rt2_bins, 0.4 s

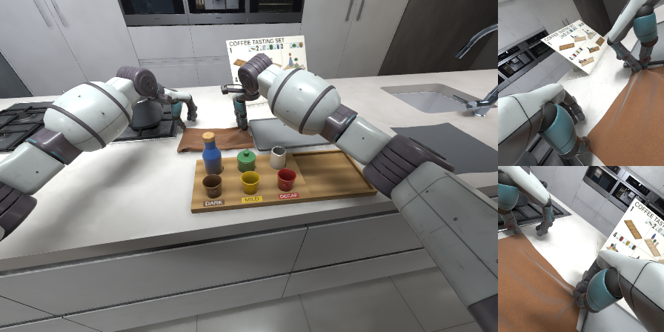R 945 28 957, -1 -1 -100, 96 28 -1, 0, tips 19 47 154, 31 58 153, 5 60 155. L 969 257 951, 13 -6 -99, -90 42 -14, 37, tips 21 -30 153, 30 -87 154, 6 -88 154. Base. Head 0 42. Camera 232 0 1361, 74 0 -67, 0 -100 0

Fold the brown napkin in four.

0 128 128 128 128 128 128 255 128 128 128 128 128 128 128 128 128 112 124 139 129 136 156 161 128 130 128 128 127 128 128 127 128 128 128 128 128 128
